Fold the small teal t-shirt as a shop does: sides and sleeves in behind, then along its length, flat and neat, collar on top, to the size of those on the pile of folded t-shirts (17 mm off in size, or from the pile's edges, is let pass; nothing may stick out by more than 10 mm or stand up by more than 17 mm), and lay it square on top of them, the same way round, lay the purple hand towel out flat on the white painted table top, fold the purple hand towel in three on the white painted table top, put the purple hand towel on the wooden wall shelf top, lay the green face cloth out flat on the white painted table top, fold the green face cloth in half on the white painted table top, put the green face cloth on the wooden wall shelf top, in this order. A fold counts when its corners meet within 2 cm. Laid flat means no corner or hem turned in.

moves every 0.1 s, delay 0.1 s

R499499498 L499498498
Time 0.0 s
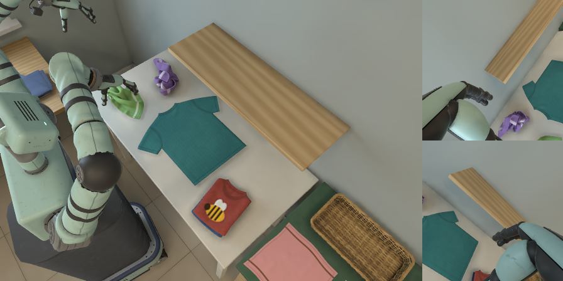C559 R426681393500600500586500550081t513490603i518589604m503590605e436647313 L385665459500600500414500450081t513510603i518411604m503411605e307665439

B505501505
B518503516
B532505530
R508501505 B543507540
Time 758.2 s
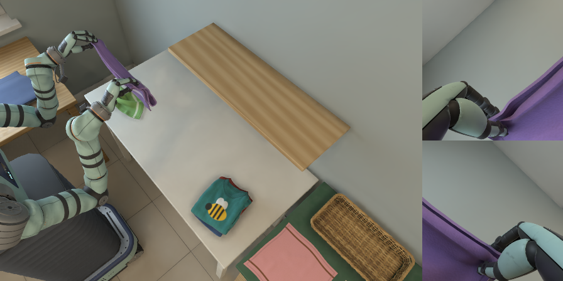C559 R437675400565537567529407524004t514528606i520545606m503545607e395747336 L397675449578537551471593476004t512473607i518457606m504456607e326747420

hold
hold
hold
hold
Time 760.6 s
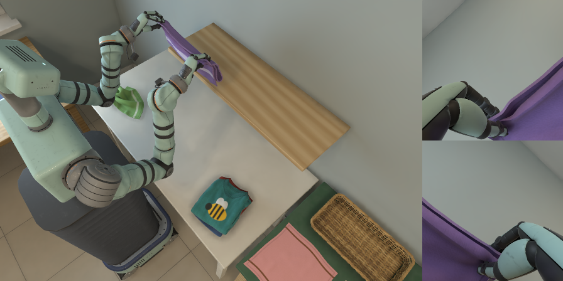C559 R493675427564538566530408524004t514528606i520545606m503545607e449747363 L453675476578538551471593476004t512473607i518457606m504456607e381747447

hold
hold
hold
hold
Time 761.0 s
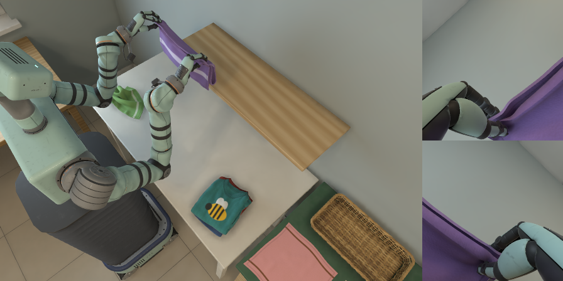C559 R491674426565537566529407524004t514528606i520545606m503545607e450747363 L451674475578537551471593476004t512473607i518457606m504456607e381747447

hold
hold
hold
hold
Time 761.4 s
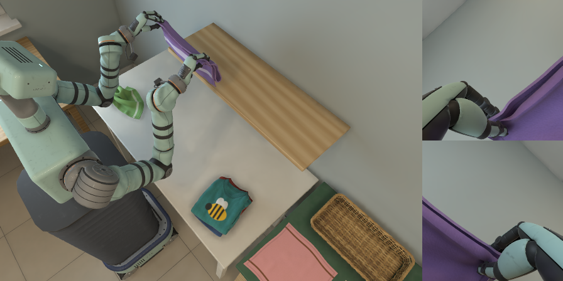C559 R492675426565538566529407524004t514528606i520545606m503545607e450747363 L451674475578537551471593476004t512473607i518457606m504456607e381747447

hold
hold
hold
hold
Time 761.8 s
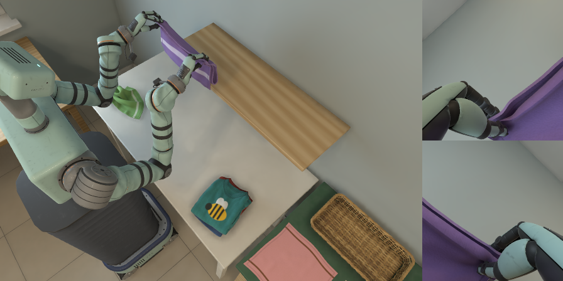C559 R492675427565538566529407524004t514528606i520545606m503545607e450747363 L451675475578537551471593476004t512473607i518457606m504456607e381747447

hold
hold
hold
hold
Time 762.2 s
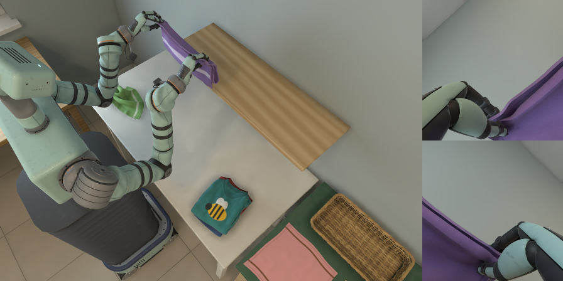C559 R491675426565537566529407524004t514528606i520545606m503545607e450747363 L451674475578537551471593476004t512473607i518457606m504456607e381747447

hold
hold
hold
hold
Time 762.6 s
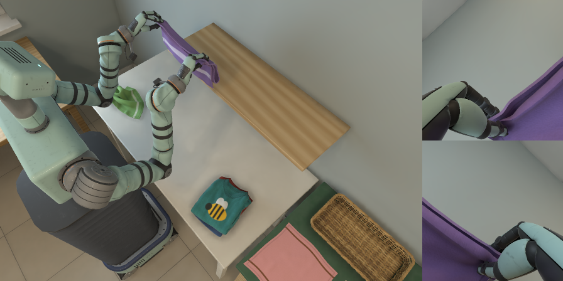C559 R492675427565538566529407524004t514528606i520545606m503545607e450747363 L451675475578537551471593476004t512473607i518457606m504456607e381747447

hold
hold
hold
hold
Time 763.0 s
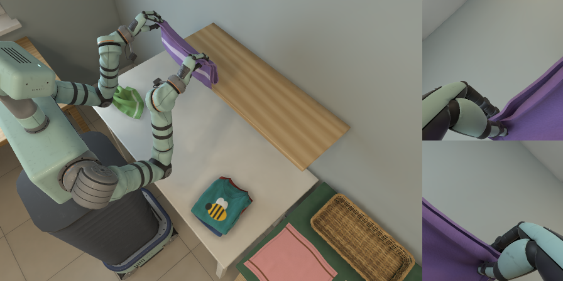C559 R492675426565537566529407524004t514528606i520545606m503545607e450747363 L451674475578537551471593476004t512473607i518457606m504456607e381747447

hold
hold
hold
hold
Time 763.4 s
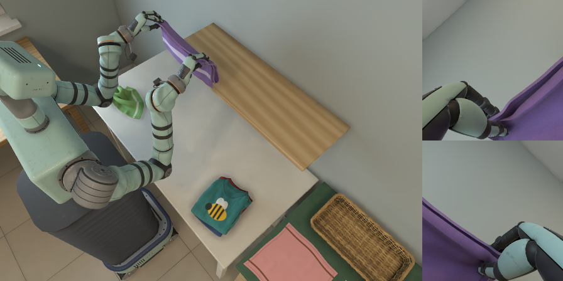C559 R492675426565538566529407524004t514528606i520545606m503545607e450747363 L451675475578537551471593476004t512473607i518457606m504456607e381747447

hold
hold
hold
hold
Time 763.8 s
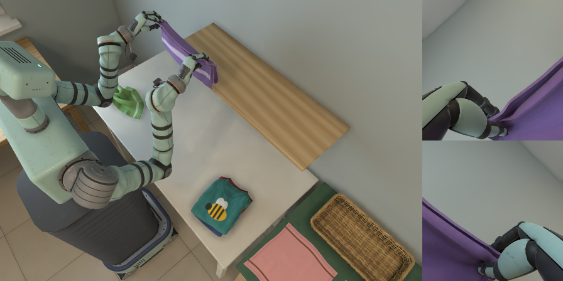C559 R492675426565538566529407524004t514528606i520545606m503545607e450747363 L451675475578537551471593476004t512473607i518457606m504456607e381747447

hold
hold
R500499500e504499498 L500498500e498499504
R501499501e508498496 L501499501e496498508
